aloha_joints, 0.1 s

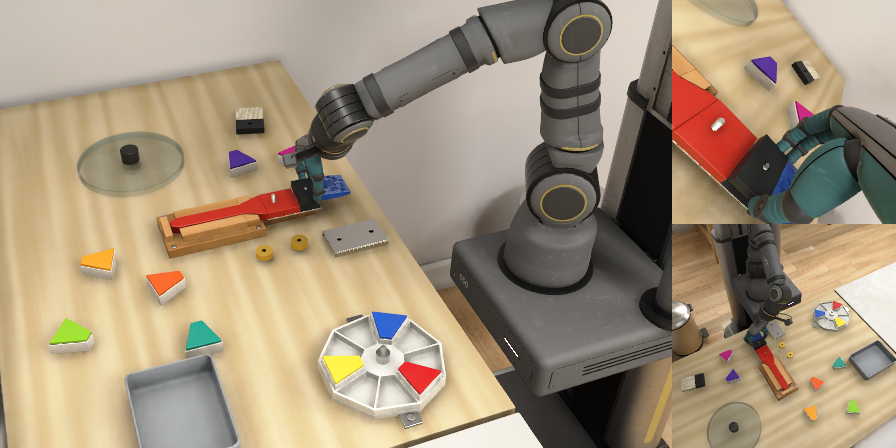R joints 29 0 17 118 -42 61 98, 391 -174 47, 0 0 -100, 1 -100 0, 44, tips 13 11 105, 18 68 105, 3 68 106. Torso joints 348. Base. Camera 733 853 843, -27 -73 -63, -94 35 0
[0.504, 0.003, 0.292, 2.055, -0.739, 1.061, 1.716, 0.55, 0.013, 0.011, 0.105, 0.018, 0.068, 0.105, 0.003, 0.068, 0.106, 0.348, 0.000, 0.000, 0.000]

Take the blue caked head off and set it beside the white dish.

[0.503, -0.029, 0.289, 2.002, -0.700, 1.119, 1.647, 0.36, 0.014, 0.033, 0.101, 0.017, 0.052, 0.102, 0.004, 0.058, 0.103, 0.348, 0.000, 0.000, 0.000]
